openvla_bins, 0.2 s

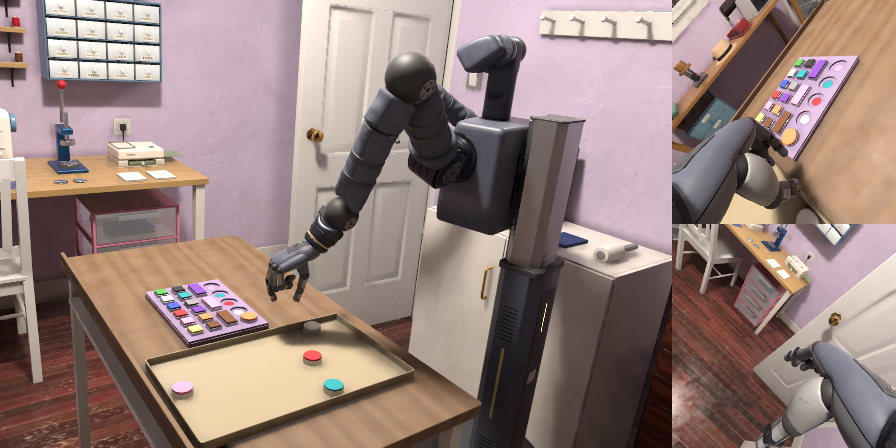R 160 -294 1967, -8 95 30, -74 -26 63, 96, tips 15 -12 123, 21 106 124, 4 106 125, -13 107 122, -28 104 102. L -110 156 1264, -8 95 30, 98 3 17, 20, tips 15 -23 125, 16 -72 126, 6 -43 74, -10 -40 66, -22 -39 59. Camera 616, 8 -95 -30

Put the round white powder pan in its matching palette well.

128 128 128 128 128 128 255 128 128 128 128 128 128 128 128 128 128 128 128 128 128 128 150 135 123 127 132 130 74 128 128 128 128 128 128 128 128 128 128 128 128 128 128 128
